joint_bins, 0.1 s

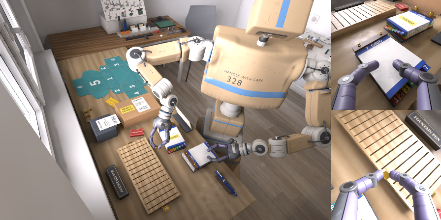R joints 76 68 -96 129 -54 -49 -139, 408 -356 96, 59 -4 -81, 6 -99 10, 8, tips 0 -12 145, 0 13 146. L joints 45 19 -74 91 -31 -9 133, 349 -92 59, 10 -86 -50, -99 -11 0, 23, tips 0 20 146, 0 -20 147. Torso joints 427. Base. Camera 926 -235 914, -68 -13 -72, -25 96 7

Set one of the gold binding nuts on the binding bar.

132 115 123 124 131 136 121 0 128 128 128 128 128 128 128 128 128 128 128 128 128 47 128 128 128 128 128 128 128 128 128 128
